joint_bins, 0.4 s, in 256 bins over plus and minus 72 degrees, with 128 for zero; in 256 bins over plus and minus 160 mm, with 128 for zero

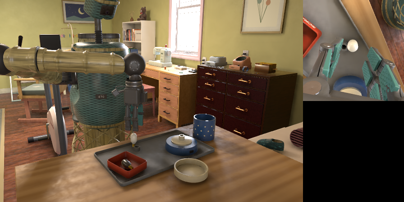R joints 105 17 86 105 104 87 -158, 625 136 105, 0 -1 -100, -90 44 0, 50. Torso joints 459. Camera 1493 42 443, -95 18 -27, 18 98 0

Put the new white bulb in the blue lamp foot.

125 129 124 130 124 124 128 97 128
